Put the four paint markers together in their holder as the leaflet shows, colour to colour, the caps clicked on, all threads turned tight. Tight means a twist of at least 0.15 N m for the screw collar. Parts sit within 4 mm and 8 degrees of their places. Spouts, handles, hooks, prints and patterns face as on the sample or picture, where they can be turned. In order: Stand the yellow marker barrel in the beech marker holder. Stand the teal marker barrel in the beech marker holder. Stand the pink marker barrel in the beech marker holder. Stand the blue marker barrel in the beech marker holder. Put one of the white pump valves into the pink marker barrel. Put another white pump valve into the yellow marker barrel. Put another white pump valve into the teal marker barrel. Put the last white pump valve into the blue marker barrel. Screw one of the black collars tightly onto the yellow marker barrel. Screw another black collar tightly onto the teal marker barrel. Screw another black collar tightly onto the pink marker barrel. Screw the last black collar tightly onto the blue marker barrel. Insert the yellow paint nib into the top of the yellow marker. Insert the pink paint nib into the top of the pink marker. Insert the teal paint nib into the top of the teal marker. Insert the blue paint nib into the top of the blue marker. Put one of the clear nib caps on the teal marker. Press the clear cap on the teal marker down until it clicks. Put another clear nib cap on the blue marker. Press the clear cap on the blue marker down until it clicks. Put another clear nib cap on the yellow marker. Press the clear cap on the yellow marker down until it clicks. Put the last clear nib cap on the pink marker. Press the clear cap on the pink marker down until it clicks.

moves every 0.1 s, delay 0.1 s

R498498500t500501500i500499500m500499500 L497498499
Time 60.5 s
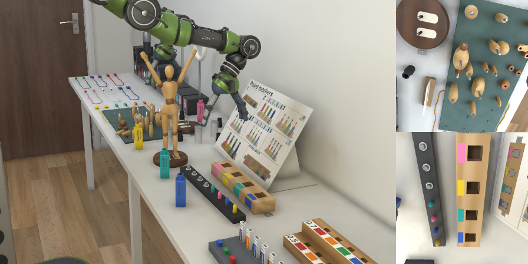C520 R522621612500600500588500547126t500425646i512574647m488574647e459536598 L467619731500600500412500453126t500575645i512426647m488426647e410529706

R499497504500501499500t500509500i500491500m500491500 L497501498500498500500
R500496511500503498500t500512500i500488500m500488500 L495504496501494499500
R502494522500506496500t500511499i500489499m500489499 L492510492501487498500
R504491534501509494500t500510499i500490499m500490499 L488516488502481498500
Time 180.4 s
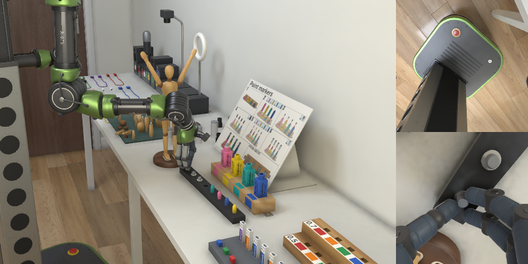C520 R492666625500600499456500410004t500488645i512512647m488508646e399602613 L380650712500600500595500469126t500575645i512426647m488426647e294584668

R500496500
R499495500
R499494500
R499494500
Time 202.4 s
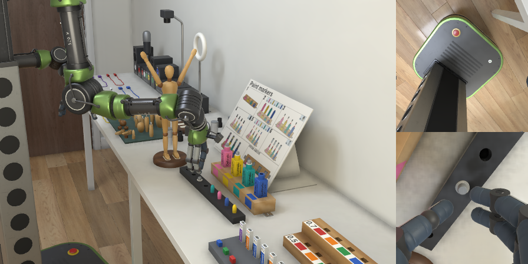C520 R502660604500600500456500410017t500483645i512516647m488516647e411602612 L380650712500600500595500469126t500575645i512426647m488426647e294584668

R500513500
R499514500
R500514500
R499512500
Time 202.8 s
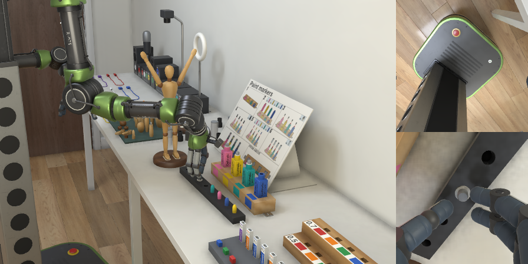C520 R502664604500600500456500410017t500483645i512516647m488516647e411602612 L380650712500600500595500469126t500575645i512426647m488426647e294584668

R500509500
R499506500
hold
hold
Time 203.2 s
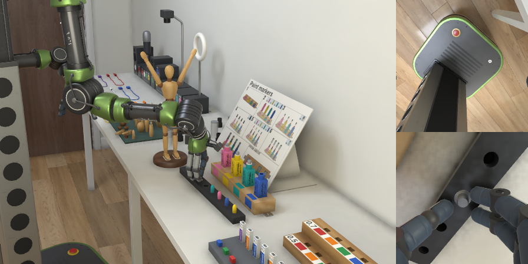C520 R502666604500600500456500410017t500483645i512516647m488516647e412602612 L380650712500600500595500469126t500575645i512426647m488426647e294584668

hold
R500501500t500504500i500496500m500496500
R500499500i500495500m500495500
Rt500505500i500494500m500495500
Rt500505500i500494500m500495500
Rt500505500i500494500m500495500
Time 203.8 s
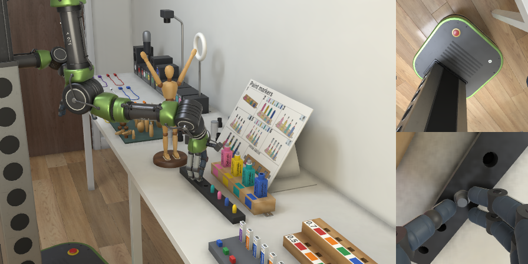C520 R502666604500600500456500410010t500486645i512514647m488512647e412602612 L380650712500600500595500469126t500575645i512426647m488426647e294584668

Rt500503500i500496499m500495500
Rt500499500i500498499m500495500
Rt500502499i500496498m500500499
hold
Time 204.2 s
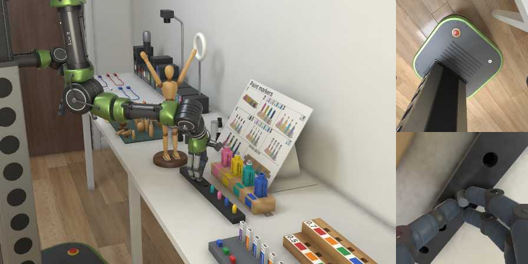C520 R502666604500600500456500410004t500488646i512512647m488506647e412602612 L380650712500600500595500469126t500575645i512426647m488426647e294584668

Ri500497499
R499498500
R499497500
R499495500
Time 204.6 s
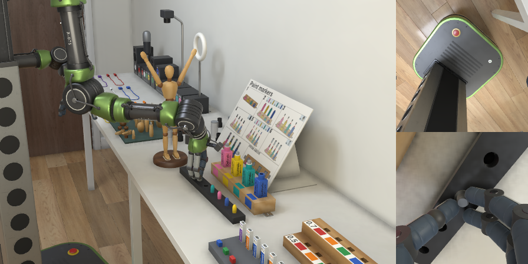C520 R502666604500600500456500410004t500489646i512512647m488508646e412602612 L380650712500600500595500469126t500575645i512426647m488426647e294584668

R499494500
R500494500
R500494500
hold
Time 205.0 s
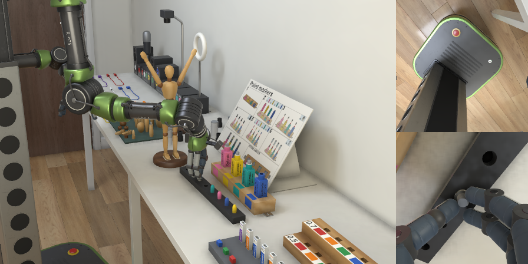C520 R502665604500600500456500410004t500489646i512512647m488508646e411602612 L380650712500600500595500469126t500575645i512426647m488426647e294584668

hold
hold
hold
R499495500
R500489499
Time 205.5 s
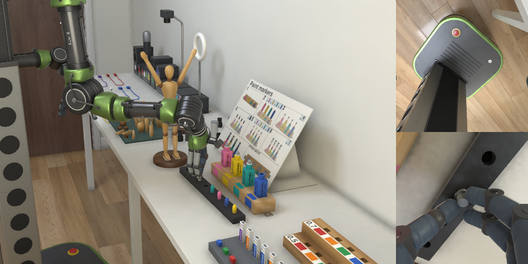C520 R502664604500600500456500410004t500489646i512512647m488508646e411602612 L380650712500600500595500469126t500575645i512426647m488426647e294584668

R503481496
R509475492501500501500
R518468485
R527463478
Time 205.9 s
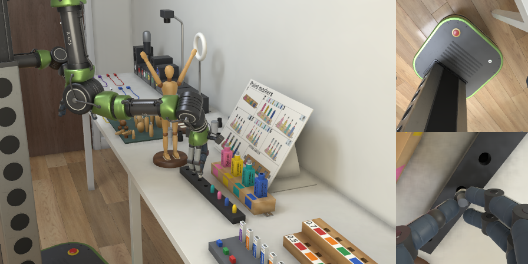C520 R503658602500600500456500410004t500489646i512512647m488508646e414602611 L380650712500600500595500469126t500575645i512426647m488426647e294584668

R535461471
R540461466
R544463462
R546465461
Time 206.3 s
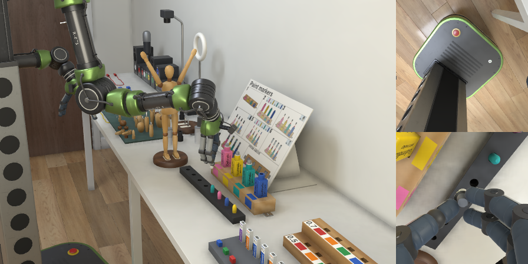C520 R513647594499600501456500410004t500489646i512512647m488508646e425601607 L380650712500600500595500469126t500575645i512426647m488426647e294584668

R547468461
R548471461
R550475462500500500500
R551481463
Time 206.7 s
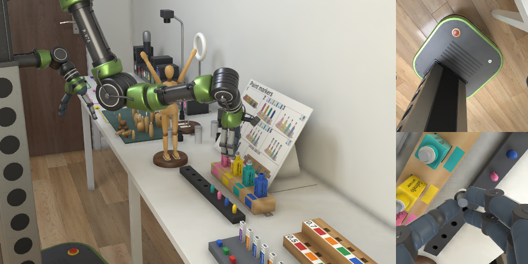C520 R528637582499600501456500410004t500489646i512512647m488508646e442595598 L381650712500600500595500469126t500575645i512426647m488426647e294584668

R546492468500500501500
R538503474
R524511484
R511515492500500500500
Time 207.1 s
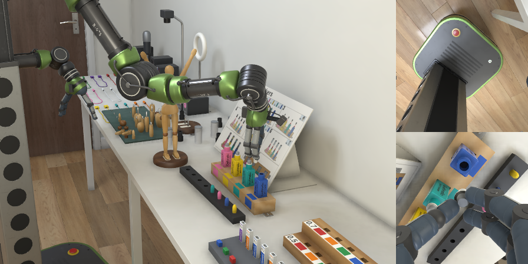C520 R543634571497600502456500410004t500489646i512512647m488508646e459584590 L381650712500600500595500469126t500575645i512426647m488426647e294584668

R503511497
R499506499
hold
hold
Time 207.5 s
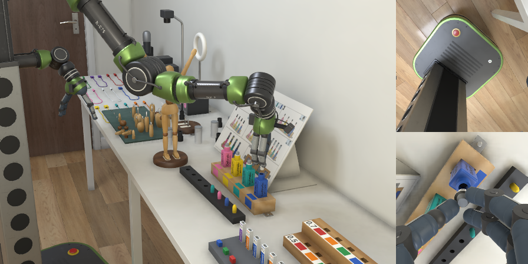C520 R547638568497600502456500410004t500489646i512512647m488508646e462581588 L381650712500600500595500469126t500575645i512426647m488426647e294584668

hold
hold
R499500501500500499500
hold
R498502501499500498500
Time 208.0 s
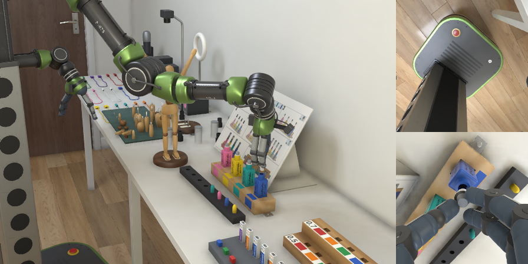C520 R547638568498600502456500410004t500489646i512512647m488508646e462581588 L381650712500600500595500469126t500575645i512426647m488426647e294584668

R498502500499500498500
R498504500
R499504500
R499506500
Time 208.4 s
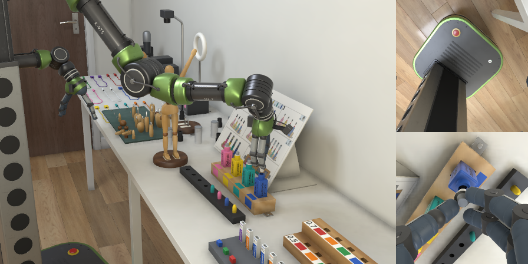C520 R546639568499600501456500410004t500489646i512512647m488508646e461582588 L381650712500600500595500469126t500575645i512426647m488426647e294584668

R499508500
R499507500
R499506500
hold
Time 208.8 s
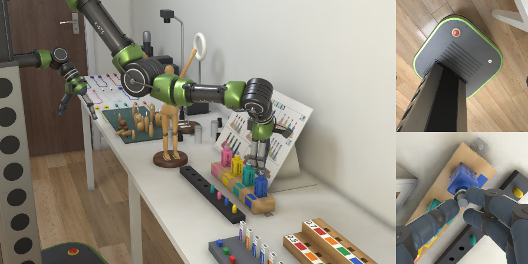C520 R547642568499600501456500410004t500489646i512512647m488508646e461582588 L381650712500600500595500469126t500575645i512426647m488426647e294584668

hold
hold
R498502501t500503499m500499500
R498504501t500504498i500496499
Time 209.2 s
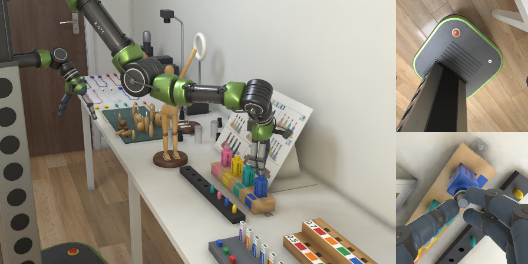C520 R547642568500600501456500410004t500489645i512512647m488508646e461582588 L381650712500600500595500469126t500575645i512426647m488426647e294584668

R498505501m500498500
R499506501
R499507501
R498509501
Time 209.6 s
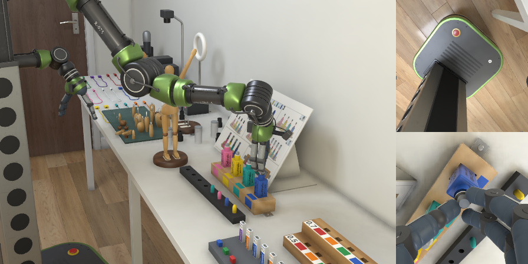C520 R547643568500600501456500410002t500490644i512512647m488506646e461582588 L380650712500600500595500469126t500575645i512426647m488426647e294584668

R498510501
R498511501
R498512501
R498512501
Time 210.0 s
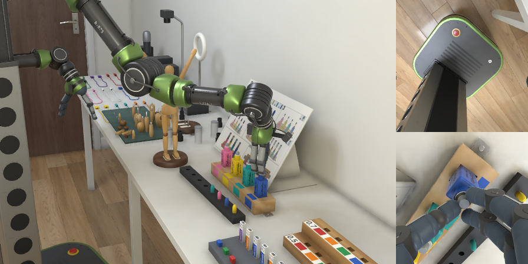C520 R547645568500600501456501410001t500490644i512512647m488506646e461581588 L380650712500600500595500469126t500575645i512426647m488426647e294584668

R498512501
R498511501
R498507501
R498504501
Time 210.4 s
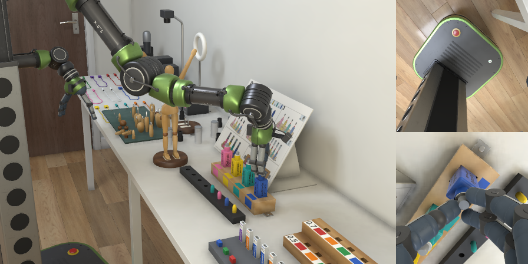C520 R547645568501600500456500410002t500490644i512512647m488506646e461581588 L380650712500600500595500469126t500575645i512426647m488426647e294584668

R498500501
R498498500
R498498500
hold
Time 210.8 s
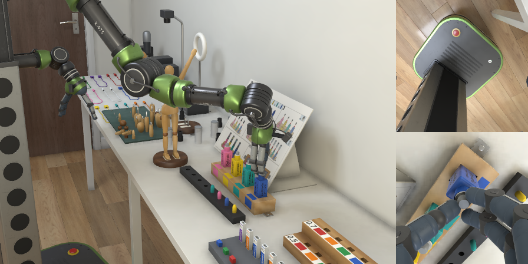C520 R546645568500600500456500410002t500490645i512512647m488506646e461582588 L381650712500600500595500469126t500575645i512426647m488426647e294584668

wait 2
R499499501t500502500i500497499
Rt500499500i500499500
Rt500498500i500502500m500502500
Rt500497500i500503500m500503500
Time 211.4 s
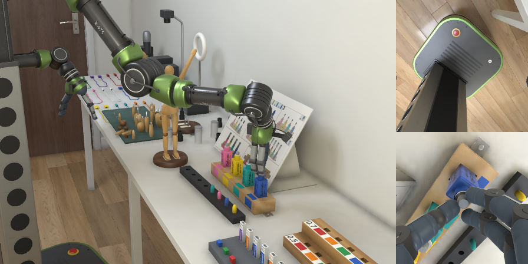C520 R546645568499600501456500410003t500489645i512512647m488506646e461582588 L381650712500600500595500469126t500575645i512426647m488426647e294584668

Rt500496500i500504500m500505500
Rt500494500i500507500m500510500
Ri500506499
Ri500503499
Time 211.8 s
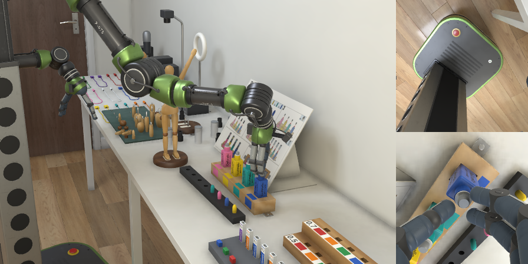C520 R546645568499600501456500410015t500483645i512518647m488513646e461582588 L381650712500600500595500469126t500575645i512426647m488426647e294584668

Ri500500499m500503501
Rt500499500i500499500m500502501
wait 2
R499491500t500491500i500507500m500508500
R499483499
R501471495501497500500i500506500m500507500
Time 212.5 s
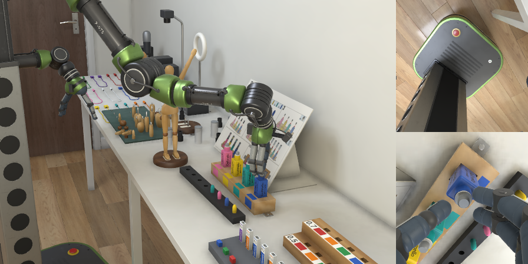C520 R546644568499600501456500410028t500477645i512522646m488521647e461582588 L381650712500600500595500469126t500575645i512426647m488426647e294584668

R504462490502494500500
R508452482503491499500
R512446476504490499500
R514443470504489499500
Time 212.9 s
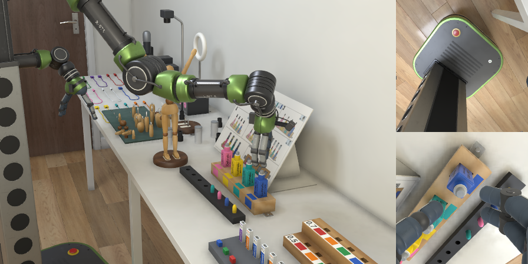C520 R548634566500600502461502408036t500472645i512526646m488526647e463579586 L381650712500600500595500469126t500575645i512426647m488426647e294584668

R516443467504488499500
R516444465504488498500
R515445466504489498500
R513450469503490498500
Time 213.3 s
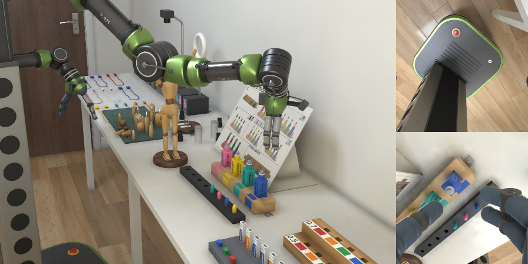C520 R553616556501600507473507404037t500472645i512526647m488526647e472566577 L381650712500600500595500469126t500575645i512426647m488426647e294584668

R511456474503492498500
R507466480502494498500
R505475485502496498500
R502485492501497499500
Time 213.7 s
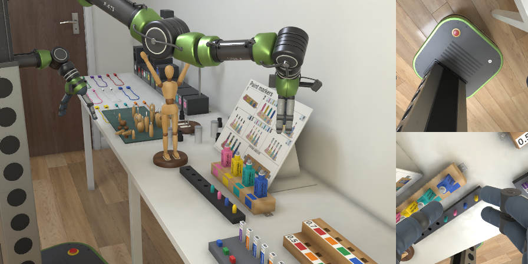C520 R557602546502599511483511402037t500472645i512526647m488526647e479549568 L381650712500600500595500469126t500575645i512426647m488426647e294584668

hold
hold
hold
hold
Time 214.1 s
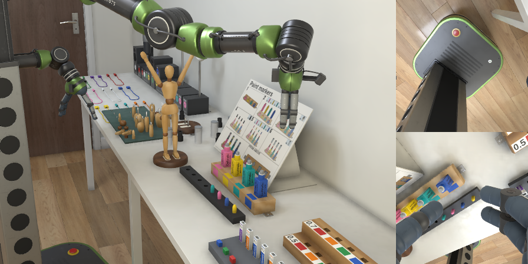C520 R558598544503599512485512402037t500472645i512526647m488526647e481544566 L381650712500600500595500469126t500575645i512426647m488426647e294584668

hold
hold
R498499500
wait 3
B501503502
B505510507
B510522515
R497497505 B515534523
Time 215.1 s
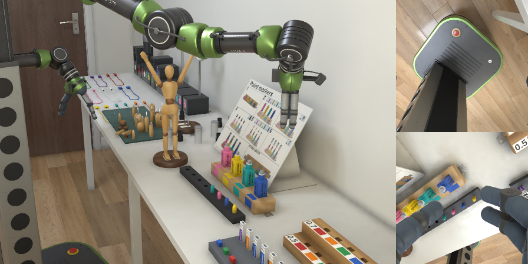C520 R559599546502599512486512402037t500472645i512526647m488526647e481544569 L380650713499600500595501470126t500575645i512426647m488426647e294584669

B518544530
B522552535
B524558539
B525562542
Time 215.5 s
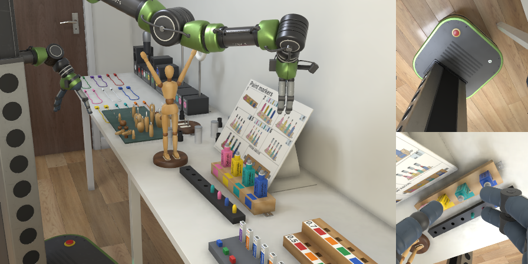C520 R561598581502599512494512401037t500472645i512526647m488526647e482545597 L369650733500600500597500478126t500575645i512426647m488426647e288584680

B525562543
B524560541
B523556538
B520549534
